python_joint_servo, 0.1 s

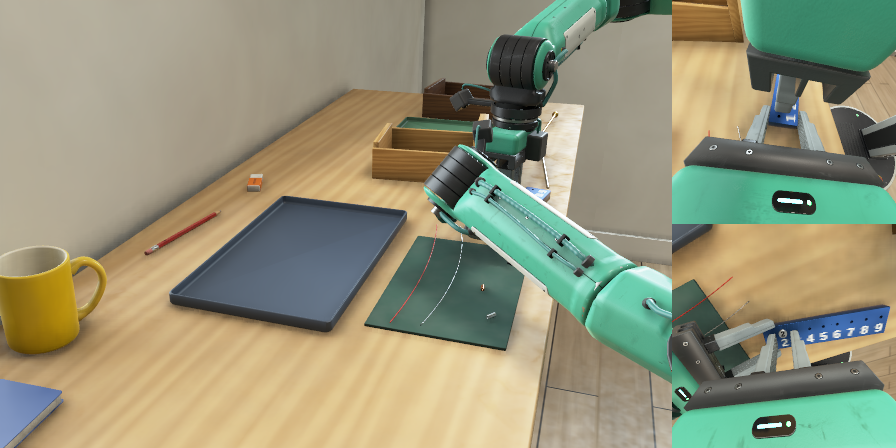R joints 86 6 -100 86 -93 79 -94, 555 82 838, 0 0 -100, -11 -99 0, 20. L joints 34 38 -41 97 98 -71 116, 554 107 818, -8 -83 -55, -99 10 0, 40. Torso joints 588. Camera 349 1086 1233, 40 -83 -39, -90 -43 -1
right.servo_j([1.508, 0.105, -1.751, 1.495, -1.628, 1.382, -1.633])
right.gripper.move(0.020)
left.servo_j([0.589, 0.657, -0.709, 1.691, 1.718, -1.239, 2.026])
left.gripper.move(0.040)
torso.move(0.588)

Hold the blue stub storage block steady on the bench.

right.servo_j([1.505, 0.103, -1.753, 1.491, -1.630, 1.380, -1.635])
left.gripper.move(0.030)
